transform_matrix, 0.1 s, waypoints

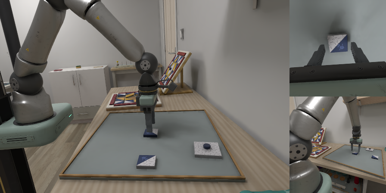R 532 -142 48, 0 0 -100, -21 -98 0, 62. Base. Camera 502 -781 337, 2 96 -27, 100 -4 -7
matrix: 0.977 -0.214 0.004 0.532 -0.214 -0.977 0.000 -0.142 0.004 -0.001 -1.000 0.048; gripper: 0.062
base: 0.000 0.000 0.000

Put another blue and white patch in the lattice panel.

matrix: 0.979 -0.202 -0.002 0.532 -0.202 -0.979 -0.002 -0.142 -0.001 0.002 -1.000 0.032
